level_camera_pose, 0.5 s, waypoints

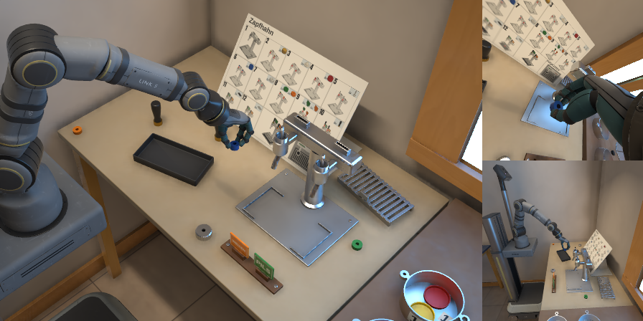R -7 971 959, -1 100 -7, 89 4 46, 15, tips 13 25 104, 20 52 106, 5 53 105. Base. Camera 1198, 1 73 68, 100 -1 0
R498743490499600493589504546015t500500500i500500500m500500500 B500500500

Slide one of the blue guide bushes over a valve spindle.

R521722490500600499590501544001t500505499i499496499m500499500
